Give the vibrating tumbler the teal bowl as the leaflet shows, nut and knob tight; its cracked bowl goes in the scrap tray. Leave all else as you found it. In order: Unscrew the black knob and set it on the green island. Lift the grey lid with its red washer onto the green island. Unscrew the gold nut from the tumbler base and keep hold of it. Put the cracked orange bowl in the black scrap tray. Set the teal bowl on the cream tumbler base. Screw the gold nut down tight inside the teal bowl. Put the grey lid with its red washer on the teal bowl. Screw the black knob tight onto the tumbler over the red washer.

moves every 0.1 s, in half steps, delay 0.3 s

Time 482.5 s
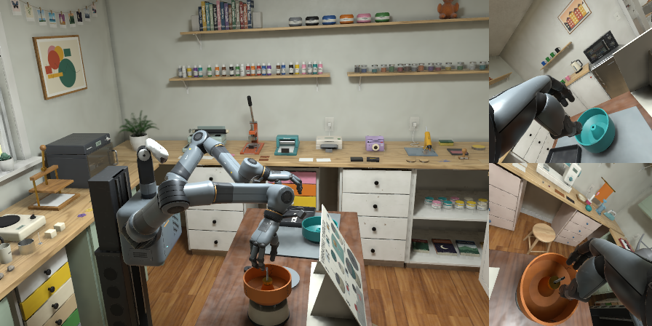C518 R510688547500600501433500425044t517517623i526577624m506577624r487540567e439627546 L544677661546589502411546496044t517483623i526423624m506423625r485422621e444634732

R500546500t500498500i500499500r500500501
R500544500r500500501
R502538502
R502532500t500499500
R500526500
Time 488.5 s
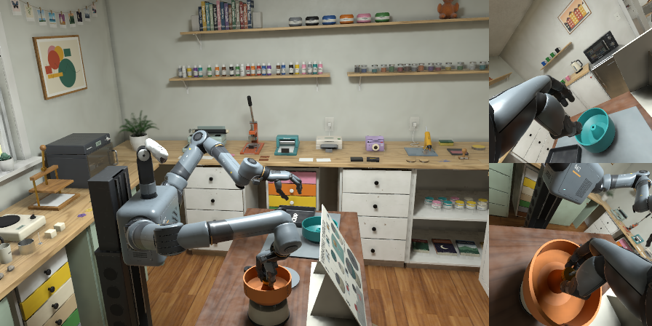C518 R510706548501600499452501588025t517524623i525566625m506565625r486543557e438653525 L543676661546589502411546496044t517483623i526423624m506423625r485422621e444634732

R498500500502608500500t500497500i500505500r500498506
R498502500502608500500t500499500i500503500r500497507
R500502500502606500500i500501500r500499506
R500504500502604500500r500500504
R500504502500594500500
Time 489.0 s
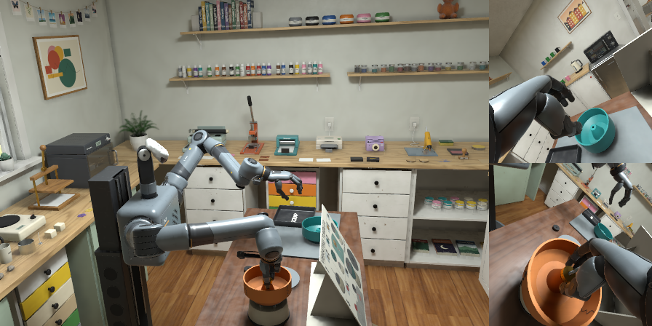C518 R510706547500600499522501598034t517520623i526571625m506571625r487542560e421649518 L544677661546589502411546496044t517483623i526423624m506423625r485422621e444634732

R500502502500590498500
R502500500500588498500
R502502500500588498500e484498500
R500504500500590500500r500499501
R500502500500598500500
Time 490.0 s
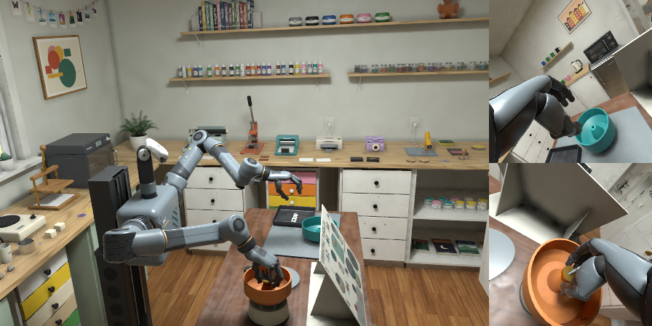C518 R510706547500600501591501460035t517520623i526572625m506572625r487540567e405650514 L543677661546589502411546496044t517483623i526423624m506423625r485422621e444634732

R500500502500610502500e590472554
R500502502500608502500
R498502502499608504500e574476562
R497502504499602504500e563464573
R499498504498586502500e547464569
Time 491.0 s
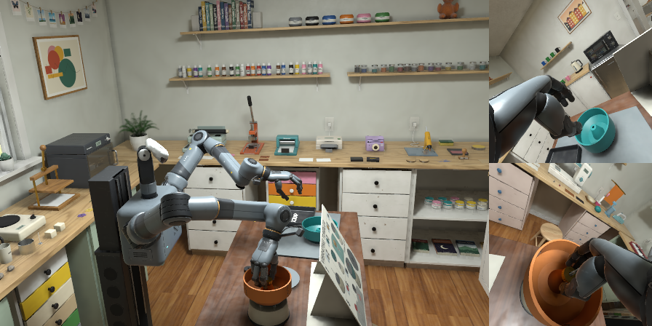C518 R510706547500600500437500422035t517520623i526572625m506572625r487540567e442634540 L544677661546589502411546496044t517483623i526423624m506423625r485422621e444634731

R502502502500500500500t500504500i500495500m500495500
hold
R500502500t499504500i499494500m500495500
Rt499503500i499494500m500495500
Rt500499500i500499500m500495500
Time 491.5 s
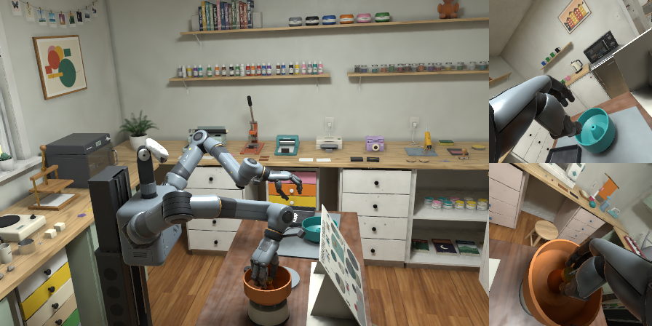C518 R510706547500600500434500425033t517521623i526571625m506571625r487540567e443634542 L543677661546589502411546496044t517483623i526423624m506423625r485422621e444634732

Rm500495500
Rt500501500i500498499m500499500
Rt500507499i499494499m500498499r500500499
Rt501513497i499492498m500496497r500500497
Rt501513497m500495497
R502502500500490500500i499492498m500495498r500500497
R502502500500466500500r500500497
R500502500500438498500r500500497
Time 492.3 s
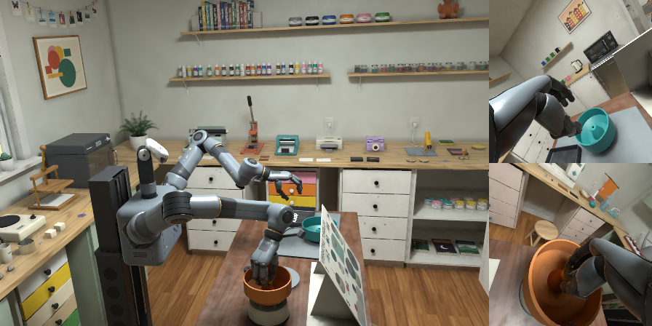C518 R510706547500600500434500425023t517524623i525565625m506563625r487540566e443634541 L544677661546589502411546496044t517483623i526423624m506423625r485422621e444634732

R500502498500414498500t501512498i499491498m500494498r500500497e446486465
R502502498500400500500t502514497r500500497
R502502500498396500500t502517496i499490497m500493497
R502502500500396498500r500501498
R502504500500396498500r500501498
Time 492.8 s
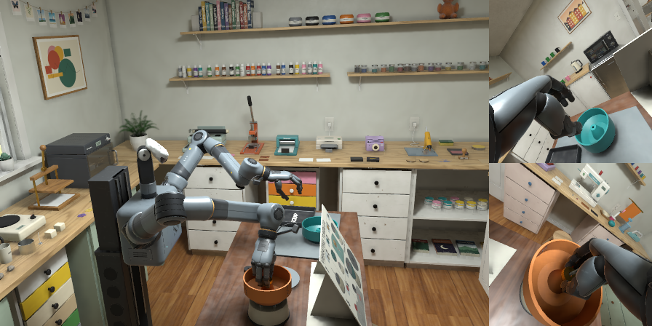C518 R510706547500600500470500405022t516525623i525565625m506563624r487540561e436633536 L544677661546589502411546496044t517483623i526423624m506423625r485422621e444634732

R502504500500396498500
R502504500500396500500
R502504500500396500500m500494498r500501499
R502504500500394500500
R502504500500398498500
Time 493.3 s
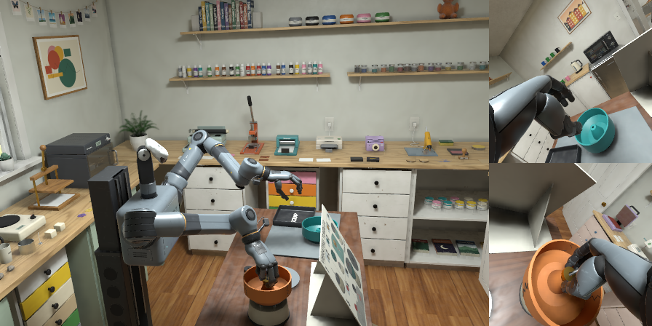C518 R510706547500600500563500422022t516525623i525565625m506562624r487541558e415640520 L543676661546589502411546496044t517483623i526423624m506423625r485422621e444634732

R502504500500406498500
R502504502502414500500
R500504500502416502500
R500504500502416500500
R500504502500414500500e540498503
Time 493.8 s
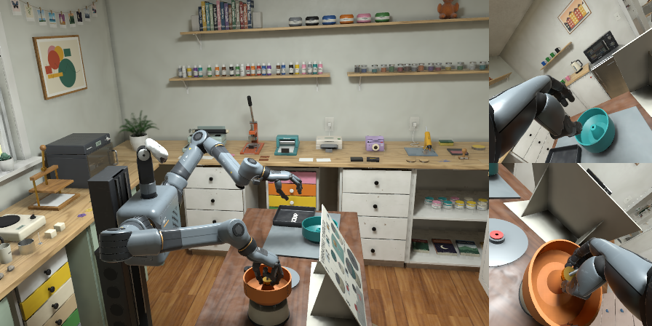C518 R510705548500600499600500505022t516525623i525565625m506563624r487542557e400650514 L543676661546589502411546496044t517483623i526423624m506423625r485422621e444634732

R500502502500406500500
R500502502502400502500
R501502504502396502500
R501502504500394502500
R500502502500394502500
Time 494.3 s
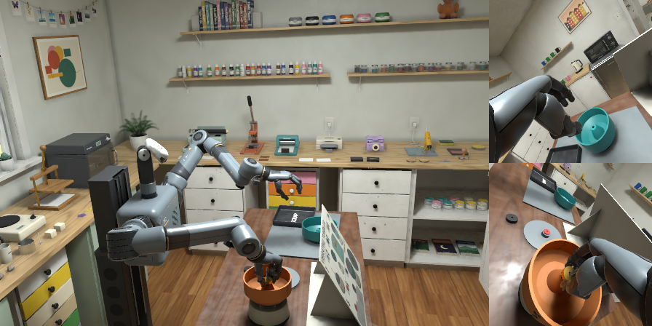C518 R510706547501600499566500575022t517526623i525566625m506563624r487542557e408649515 L543677661546589502411546496044t517483623i526423624m506423625r485422621e444634732

R500502502500400502500
R500502502500414502500e576506538
R500502502500434502500
R502500502500464502500
hold
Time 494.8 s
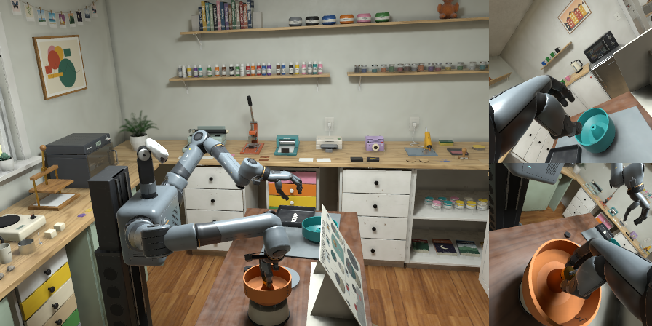C518 R510706548501600500477501597022t517526623i525566625m506563624r487542557e431652521 L544677661546589502411546496044t517483623i526423624m506423625r485422621e444634732

hold
R500502502500500502500
Rt500510497i499492498m500496498r500501500
R502502502500502502500t500503500i500498500m500499500r500501500
R502502502500508500500t500499500i500501500m500501500r500499500
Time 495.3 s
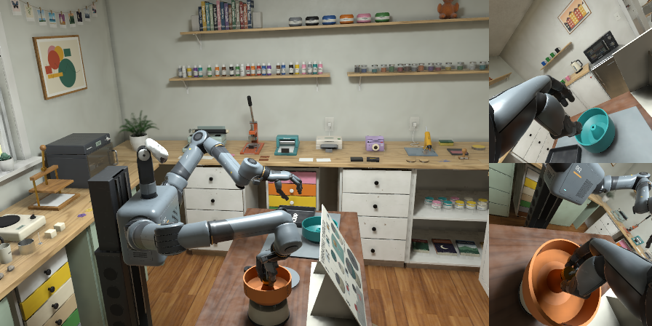C518 R510706548501600500449500586022t517526623i525566625m506563624r487542557e438653525 L543676661546589502411546496044t517483623i526423624m506423625r485422621e444634731

R500502500500522500500t500499500i500502500m500502500r500499500
R500502500500540500500t500499500i500502500m500502500
R500502500500570500500t500498500i500503500m500503500
R500500500500596500500t500495500i501506500m500508500r500500502e418482465
R498500500502606500500t501495500i500505500m500507500r500499505
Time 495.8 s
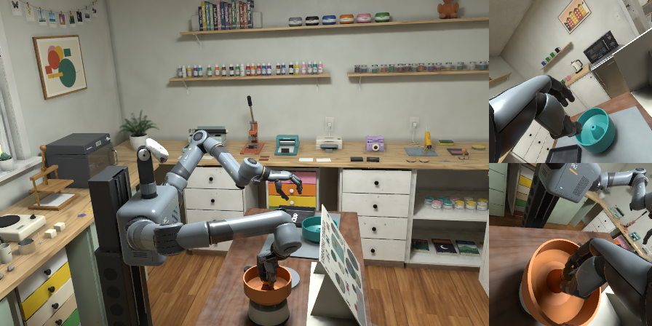C518 R510706548500600500456500590025t517524624i525567625m506564625r487542557e437652524 L544677661546589502411546496044t517483623i526423624m506423625r485422621e444634732

R498502500502608500500t500498500i500503499r500499507
R500504500502606500500t500501500i500500499r500499506
R500504500502602500500t500502500r500500505
R500504500500596500500r500500503
R500502502500590498500t500501500
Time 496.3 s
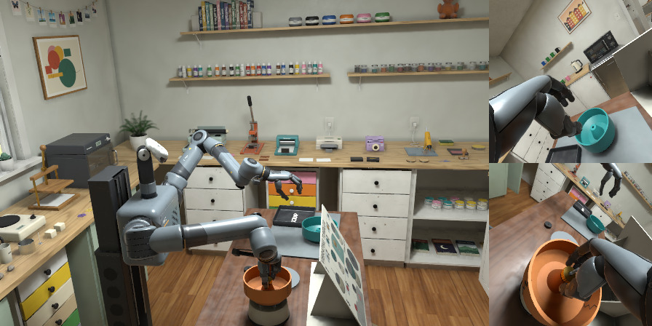C518 R510706547500600499537501593037t517519624i526573625m506572625r487541561e417650516 L543677661546589502411546496044t517483623i526423624m506423625r485422621e444634732

R502502502500588498500
R502502500500586498500
R502502500498588500500e500494502
R500502500498596500500
R502500500498604500500
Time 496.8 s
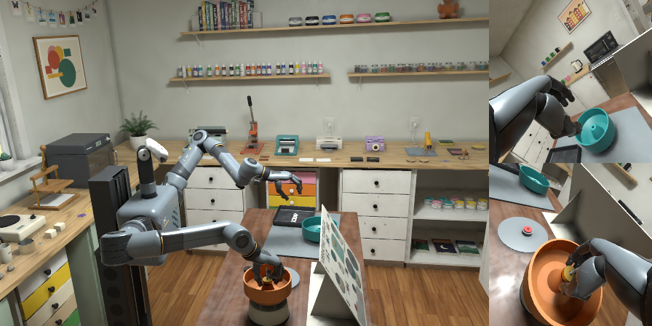C518 R510706547499600500595501531035t517521624i526573624m506573625r487540566e401652513 L543677661546589502411546496044t517483623i526423624m506423625r485422621e444634732

R500504500498608500500e564470519
R500502500498608500500
R502500500498610500500
R500502502498610502500
R500502502498608502500e590470552
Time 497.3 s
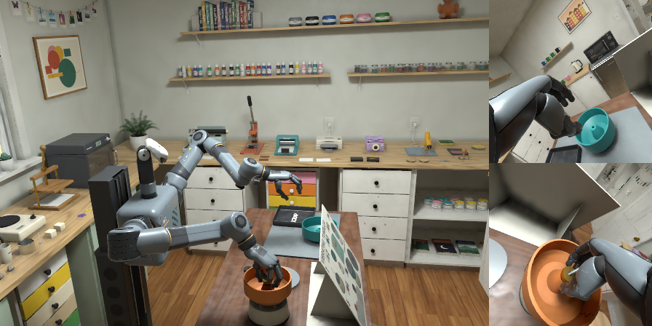C518 R510706547500600501584501445035t517521624i526573624m506573625r487540566e408649515 L543676661546589502411546496044t517483623i526423624m506423625r485422621e444634732

R500502502499606504500
R500500502499608504500e576472563
R499502504499604504500e564456577
R499500504500588502500e548456575
R499498504500568502500
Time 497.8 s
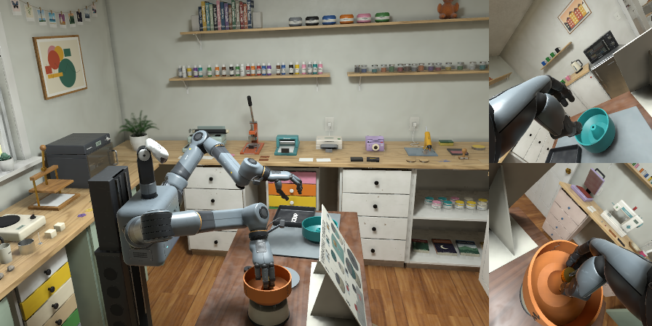C518 R510706547501600501499501400035t517521624i526573624m506573625r487540566e431642526 L544677661546589502411546496044t517483623i526423624m506423625r485422621e444634732

R500498502500538502500
hold
hold
hold
R500502502t500503500i500498500m500497500
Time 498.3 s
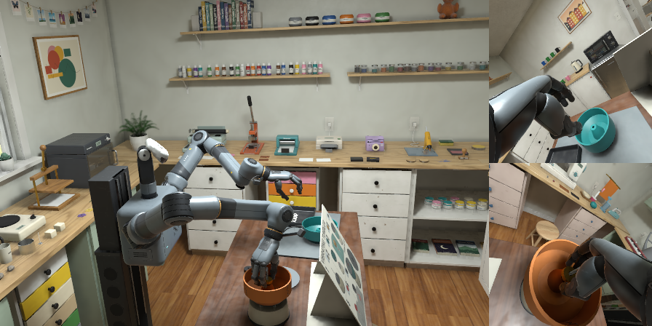C518 R510705547500600500434500425035t517521624i526573624m506573625r487540566e443635540 L544677661546589502411546496044t517483623i526423624m506423625r485422621e444634732

Rt500505500i500496500m500495500
Rm500495500
Rt500504500i500496500m500495500
Rt500499500i500496500m500495500
Ri500496500m500495500
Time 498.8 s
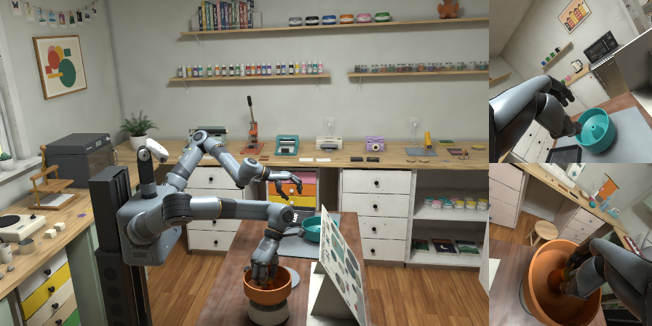C518 R510706547500600500434500425030t517523624i526571624m506570625r487540566e443636540 L544677661546589502411546496044t517483623i526423624m506423625r485422621e444634732

Rt500502499i500501500m500499499
Rt501510498i500499499m500497498r500500499
Rt501517496i500496498m500495497r500500497
Rt501519495i499493498m500493497
R500502500500494500500t501517496m500492497r500500497
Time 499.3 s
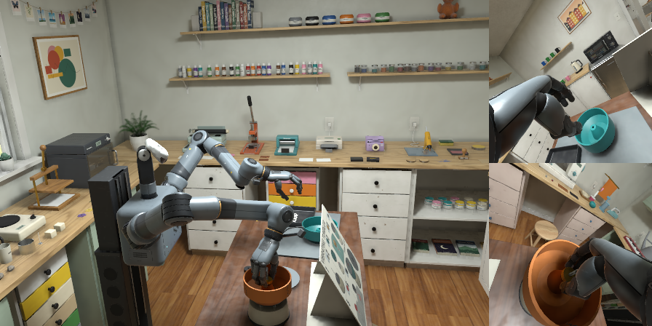C518 R510706547500600500434500425026t517523623i525567624m506565625r487540566e443636540 L543677661546589502411546496044t517483623i526423624m506423625r485422621e444634732

R500502498500472500500r500500497
R500502498500444498500e468486482
R500502498500418498500r500500497
R500502498498402498500
R500502498498396500500r500501497e429504446
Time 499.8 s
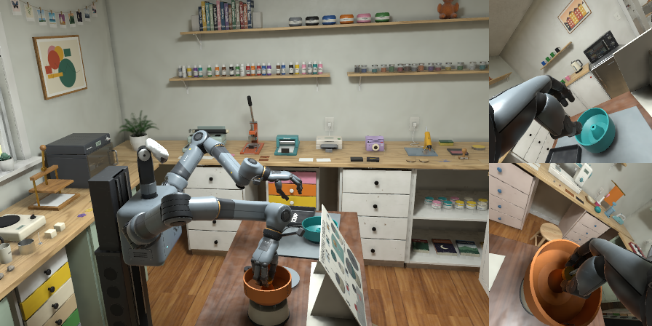C518 R510706547500600500445500416023t517526623i525566624m506566624r487540562e442635540 L544677661546589502411546496044t517483623i526423624m506423625r485422621e444634732

R500502498500396500500
R503504496500394498500
R502504498500396498500t502516496r500501499
R502504498500396498500
R503504496500394500500
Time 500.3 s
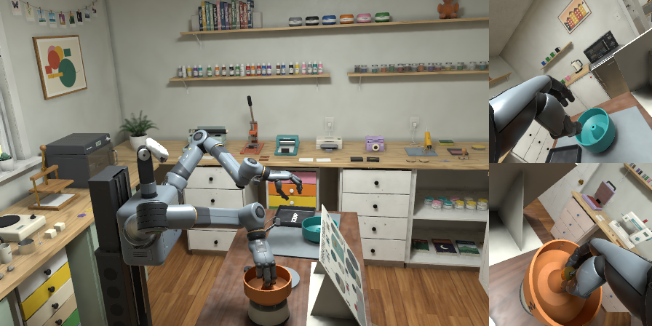C518 R510705547500600500534500406023t517526623i525566624m506565624r487541558e426636527 L543677661546589502411546496044t517483623i526423624m506423625r485422621e444634732

R502504498500394500500
R502506498500396498500
R502506498502404498500
R502504500502412498500
R504506501502416500500
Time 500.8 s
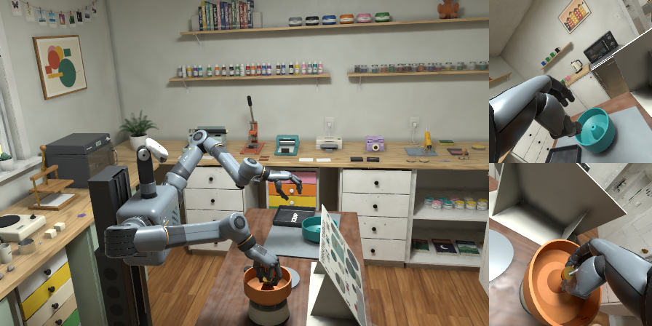C518 R510705548499600499597501475023t518526623i525566624m506565624r487542557e405647515 L543677661546589502411546496044t517483623i526423624m506423625r485422621e444634732

R504504501500416500500
R502504500500414500500
R502504500502408500500e556496507
R504502503502402500500
R503502504502396500500
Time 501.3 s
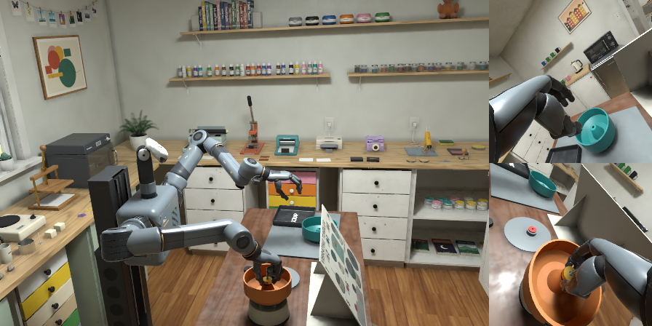C518 R510705547500600499585500553023t518526623i525566624m506565624r487542557e402649514 L543676661546589502411546496044t517483623i526423624m506423625r485422621e444634732

R503502504502394502500t499516496r500501499
R501502504502392502500
R501502504502396502500e596508539
R501502504500410502500
R501502504500430502500
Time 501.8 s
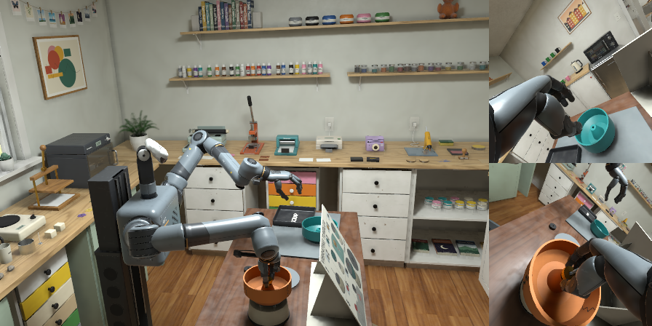C518 R510705547501600499509501600023t518527623i525567624m506565624r486543557e421649518 L543676661546589502411546496044t517483623i526423624m506423625r485422621e444634732

R501502504502460502500
R501502504502486502500
hold
R501502504500500500500
hold
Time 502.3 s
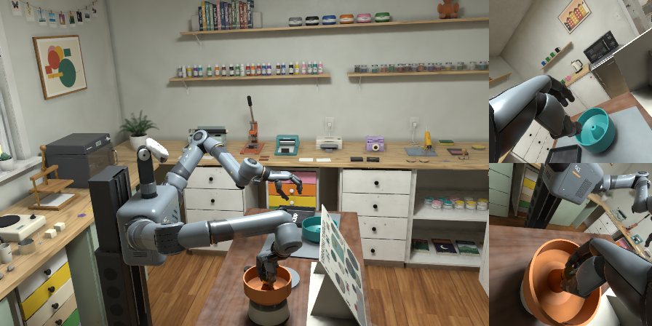C518 R510706547500600500449500586023t517527623i525567624m506566624r486543556e438652525 L544677661546589502411546496044t517483623i526423624m506423625r485422621e444634732

hold
R501502504500502500500t500512497i500495499m500494498
R501502504500506500500t500504499i500498499m500498499
R501502504500518502500t500499500i500501500m500501500
R501502504502536502500t500499500i500501500m500501500
R502502502502566500500t500499500i500502500m500502500e447484477
R500502500500592500500t500499500i500502500m500503500
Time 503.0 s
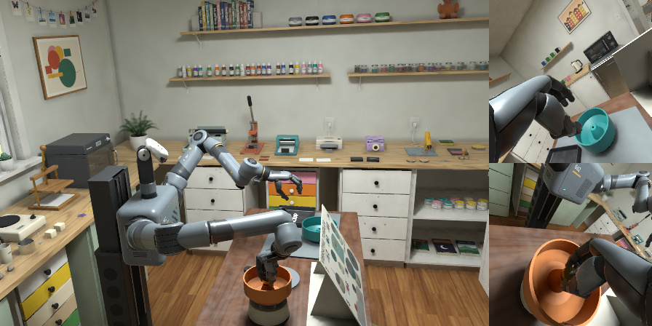C518 R510706547501600500451501587023t517526623i525567624m506566624r486543556e438652525 L543677661546589502411546496044t517483623i526423624m506423625r485422621e444634732

R498500500500604500500t500497500i500503500m500504500
R498500500502608500500i500501500
R498502500502608500500t501498500e404494475
R500504500502606500500i500501500m500502500r500499503
R502504500500598498500r500499505
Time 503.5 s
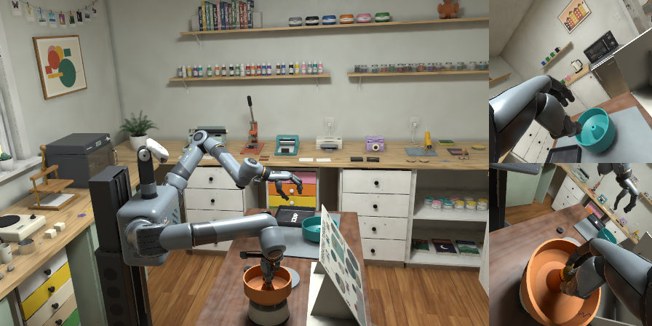C518 R511706548500600499513501599031t516522624i526570624m506569624r486543556e423650518 L544677661546589502411546496044t517483623i526423624m506423625r485422621e444634732

R502504500500592498500i500502501r500499505
R500502500500588498500t499500500r500499505
R500502500500588500500r500499505
R502502500500588500500r500499504
R502502500500594500500r500499503e516488504
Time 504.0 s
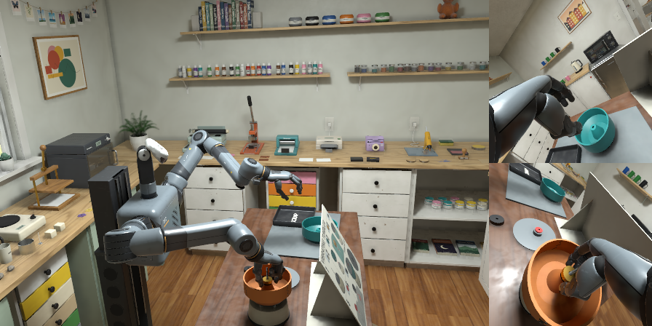C518 R510706547499600500587501549035t517520624i526572624m506572624r487542561e403651514 L543677661546589502411546496044t517483623i526423624m506423625r485422621e444634732

R500502500498604500500
R500500500498608500500
R500502500498608500500e575464528
R502502500498610500500
R502500500498610502500
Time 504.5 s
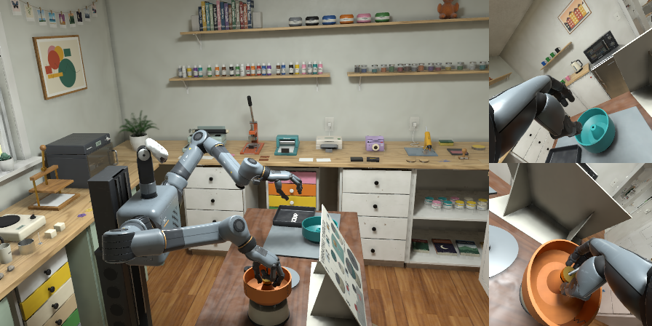C518 R510705547499600501594501466035t516520624i526573625m506572624r487540566e404650514 L543676661546589502411546496044t517483623i526423624m506423625r485422621e444634732

R500502500498608502500e590466552
R498502502498608502500
R498500502497608504500e579480559
R499502504499606504500e569470570
R501500504500594502500e555464570
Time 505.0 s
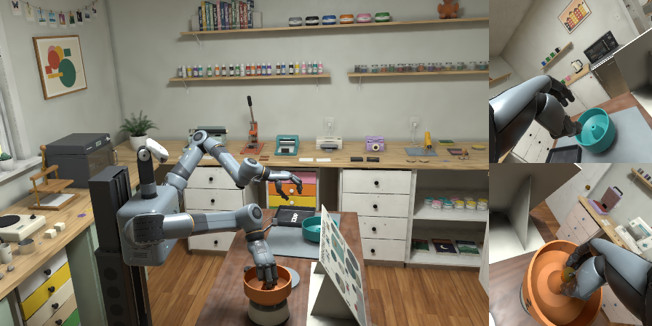C518 R510706547501600501523501403035t516520624i526573625m506572624r487540567e426641524 L544677661546589502411546496044t517483623i526423624m506423625r485422621e444634732

R499498504500574502500e538468562
R500500502500542502500
R500500500500516500500
hold
hold
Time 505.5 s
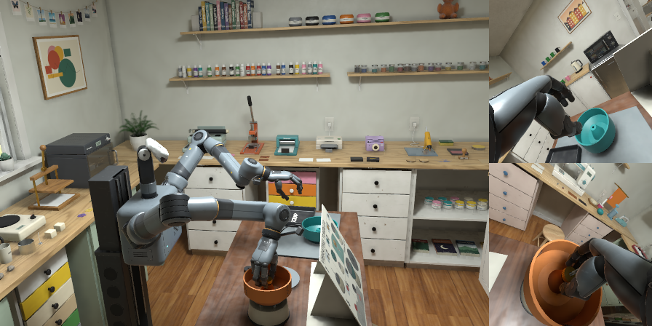C518 R510706547501600500439500421035t516520624i526573625m506572624r487540567e442634540 L544677661546589502411546496044t517483623i526423624m506423625r485422621e444634732

Rt500503500i500497500m500498500
Rt500506500i499494500m500495500
hold
Rt500505500i499494500m500495500
Rt500499500i499494500m500495500
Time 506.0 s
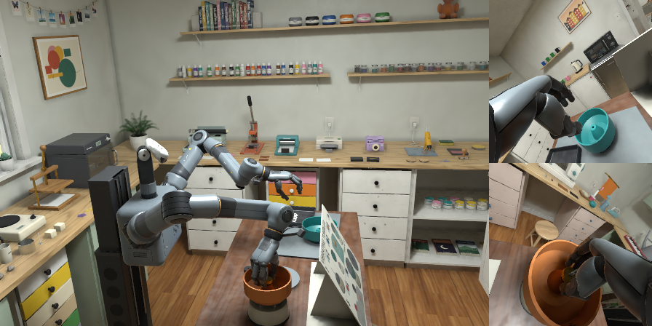C518 R510705547501600500434500425034t516521624i526572625m506572624r487540567e442634541 L543677661546589502411546496044t517483623i526423624m506423625r485422621e444634732

Ri500499500m500495500
Ri500500499m500495500
Rt501509498i500495498m500499499
Rt502516497i499491498m500497498r500500497
hold
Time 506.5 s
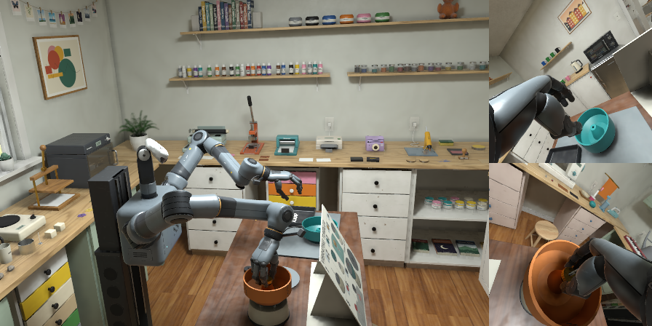C518 R510705547501600500434500425026t516523624i525566626m506565625r487540567e442634541 L543677661546589502411546496044t517483623i526423624m506423625r485422621e444634732

R500502500500498500500m500496498r500500497
R500502500500476500500i499491498m500495498r500500497
R500504500500448500500r500500497e472486486
R500504498500422500500r500500497
R502502498500406500500r500500497
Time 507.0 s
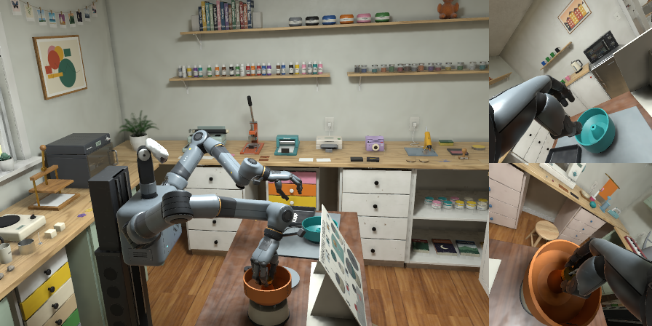C518 R510705547500600500436500423023t516525624i525565625m506564624r487540563e442634541 L544677661546589502411546496044t517483623i526423624m506423625r485422621e444634732

R502504498500396500500t501516496i499490497m500495498
R502504498500394498500t501517496i499489497m500494498r500501498
R502504498500396498500t502518495r500501498
R502504498500396498500
R502504498500396500500r500501499
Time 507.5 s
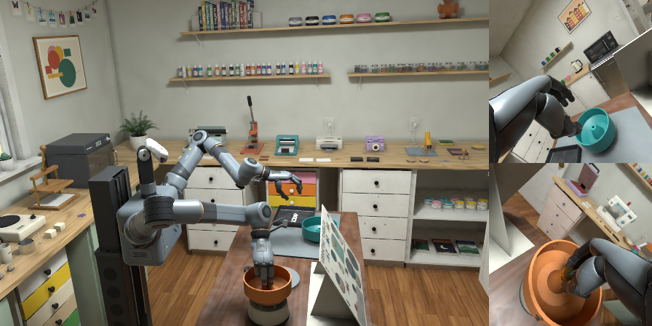C518 R510705547500600500511500401022t516525624i525565625m506564624r487540559e430633532 L543677661546589502411546496044t517483623i526423624m506423625r485422621e444634732

R502506498500396500500
R502506498500394498500
R502506500500394498500
R502506500502402500500
R502506500502412500500
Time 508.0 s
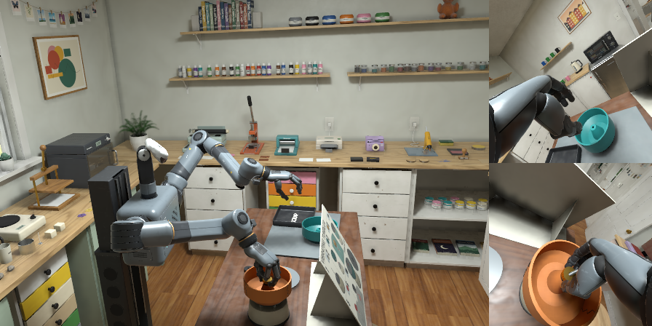C518 R510705548499600500588500453022t516525624i525565625m506563624r487542557e409644517 L543676661546589502411546496044t517483623i526423624m506423625r485422621e444634732

R502506500502416500500
R502506500502416500500
R502504500500416500500
R502504500500410502500e552498505
R502504502502402502500
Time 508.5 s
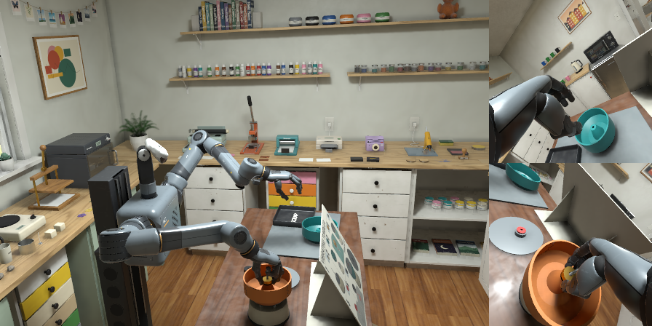C518 R510705547500600499593500537022t516526624i525565625m506564624r487542557e400650514 L543676661546589502411546496044t517483623i526423624m506423625r485422621e444634732

R502504502502398502500
R502502502502394500500
R501502504502394502500
R501502504500396502500e598506539
R502502502500406502500
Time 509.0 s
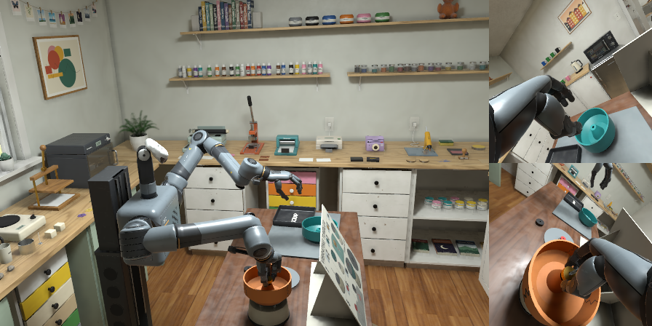C518 R510705547501600499532501595022t517526623i525566625m506564624r487542557e415649516 L543677661546589502411546496044t517483623i526423624m506423625r485422621e444634732

R502502502500424502500
R502502502500454502500
R502502502500482502500
hold
hold
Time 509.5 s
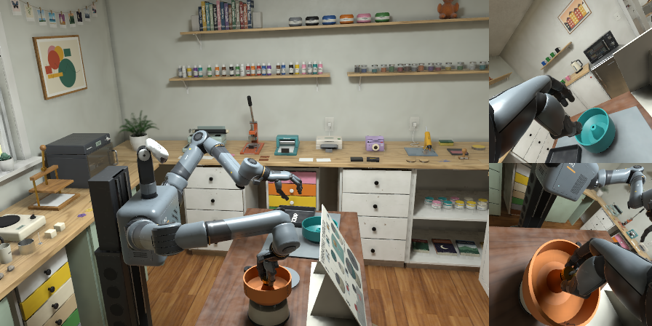C518 R510705548501600500452500588022t517526623i525566625m506564624r487542557e436652524 L544677661546589502411546496044t517483623i526423624m506423625r485422621e444634732

Rt500513497i499490497m500496498r500501499
Rt500512497
Rt500507499i500494499m500498499
R502502502500502500500t500501500i500499500m500499500r500499501
R502502502500508500500t501500500i500501500m500501500
R502502502500522500500t500499500i500502500m500502500
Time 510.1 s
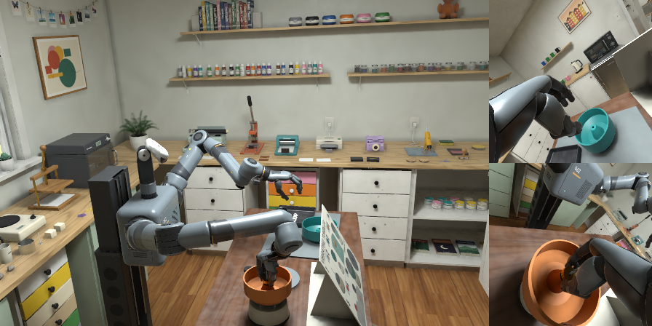C518 R510705548500600500449500586022t516526623i525566625m506564624r486543556e438653526 L543677661546589502411546496044t517483623i526423624m506423625r485422621e444634731

R500502500500544500500t500499500i500502500m500502500
R500502500500574500500t500498500i500503500m500503500e439484472
R498502500502598500500t501495499i501507499m500507500r500499503
R498502500502608500500t501495499i500505499r500499505
R498502500502606500500t500498499i500503499r500499505e403488473
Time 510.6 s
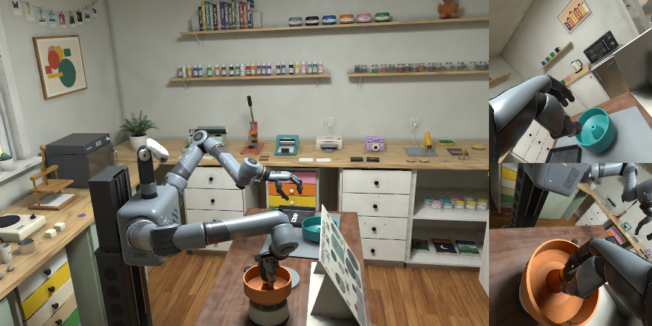C518 R511705548500600499472501596027t516523624i525568626m506566624r487542557e435652523 L544677661546589502411546496044t517483623i526423624m506423625r485422621e444634732

R500502500502606500500t500501500r500499506
R500504500500602500500i500499500
R500504500500596500500r500500503
R500502500500588498500
R502504500500588498500t500501500r500500501
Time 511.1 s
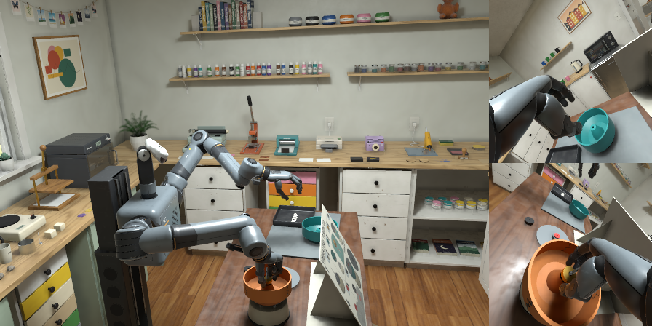C518 R510705547499600500563501577037t517519623i526573624m506572624r487540564e412649515 L543677661546589502411546496044t517483623i526423624m506423625r485422621e444634732

R502502500500588498500
R502502500498590500500
R500502500498598500500e524486505
R500502500498604500500
R500500500498608500500
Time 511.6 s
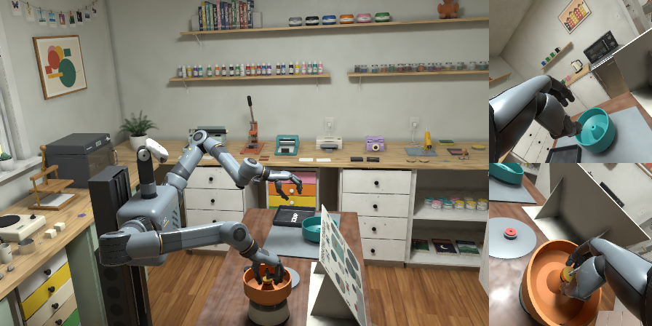C518 R510705547500600501600500506035t517521623i526573625m506572624r487540566e400652513 L543677661546589502411546496044t517483623i526423624m506423625r485422621e444634732

R502502500498608500500e581466529
R502502500498610500500
R500502500498610502500
R500500502498608502500e590470552
R500500502500606502500
